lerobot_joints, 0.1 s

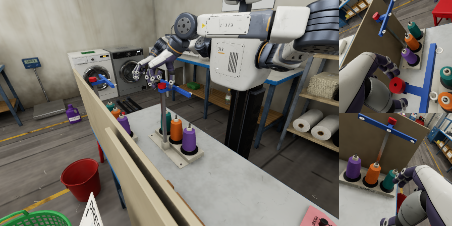R joints 42 92 -38 140 -126 57 -105, 459 -301 238, 25 22 -94, 96 -18 21, 73, tips 15 3 124, 24 91 126, 6 91 125, -10 40 66, -22 39 59. L joints 116 34 -101 100 104 -54 14, 542 30 315, 0 0 -100, -60 80 0, 48, tips 14 -15 124, 24 -78 125, 6 -78 125, -10 -41 64, -22 -40 58. Torso joints 658. Camera 857 556 535, -48 -73 -49, -82 57 -4
{"right_j1.pos": 41.6, "right_j2.pos": 92.3, "right_j3.pos": -37.6, "right_j4.pos": 139.9, "right_j5.pos": -126.2, "right_j6.pos": 56.8, "right_j7.pos": -105.0, "right_grip.pos": 76, "right_thumb_x.pos": 14.9, "right_thumb_y.pos": 2.5, "right_thumb_z.pos": 124.5, "right_index_x.pos": 24.0, "right_index_y.pos": 91.0, "right_index_z.pos": 125.6, "right_middle_x.pos": 6.1, "right_middle_y.pos": 90.9, "right_middle_z.pos": 125.1, "right_ring_x.pos": -9.8, "right_ring_y.pos": 39.8, "right_ring_z.pos": 65.6, "right_little_x.pos": -21.5, "right_little_y.pos": 39.2, "right_little_z.pos": 59.1, "left_j1.pos": 116.4, "left_j2.pos": 34.3, "left_j3.pos": -101.4, "left_j4.pos": 100.3, "left_j5.pos": 103.8, "left_j6.pos": -54.1, "left_j7.pos": 13.6, "left_grip.pos": 50, "left_thumb_x.pos": 14.5, "left_thumb_y.pos": -15.2, "left_thumb_z.pos": 124.2, "left_index_x.pos": 23.7, "left_index_y.pos": -77.9, "left_index_z.pos": 125.2, "left_middle_x.pos": 6.4, "left_middle_y.pos": -77.8, "left_middle_z.pos": 124.8, "left_ring_x.pos": -9.7, "left_ring_y.pos": -41.1, "left_ring_z.pos": 64.3, "left_little_x.pos": -21.8, "left_little_y.pos": -39.7, "left_little_z.pos": 58.0, "t1.pos": 657.8}

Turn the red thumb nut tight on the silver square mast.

{"right_j1.pos": 41.6, "right_j2.pos": 92.2, "right_j3.pos": -37.6, "right_j4.pos": 139.8, "right_j5.pos": -126.2, "right_j6.pos": 56.8, "right_j7.pos": -105.1, "right_grip.pos": 76, "right_thumb_x.pos": 14.9, "right_thumb_y.pos": 2.8, "right_thumb_z.pos": 124.5, "right_index_x.pos": 23.9, "right_index_y.pos": 91.4, "right_index_z.pos": 125.4, "right_middle_x.pos": 6.1, "right_middle_y.pos": 91.1, "right_middle_z.pos": 125.1, "right_ring_x.pos": -9.8, "right_ring_y.pos": 39.8, "right_ring_z.pos": 65.8, "right_little_x.pos": -20.9, "right_little_y.pos": 39.0, "right_little_z.pos": 58.3, "left_j1.pos": 124.8, "left_j2.pos": 30.2, "left_j3.pos": -109.3, "left_j4.pos": 105.8, "left_j5.pos": 90.4, "left_j6.pos": -56.3, "left_j7.pos": 51.6, "left_grip.pos": 49, "left_thumb_x.pos": 14.7, "left_thumb_y.pos": -15.1, "left_thumb_z.pos": 124.2, "left_index_x.pos": 23.7, "left_index_y.pos": -78.0, "left_index_z.pos": 125.1, "left_middle_x.pos": 6.4, "left_middle_y.pos": -77.6, "left_middle_z.pos": 124.8, "left_ring_x.pos": -9.7, "left_ring_y.pos": -40.1, "left_ring_z.pos": 65.3, "left_little_x.pos": -20.9, "left_little_y.pos": -39.8, "left_little_z.pos": 58.8, "t1.pos": 657.7}
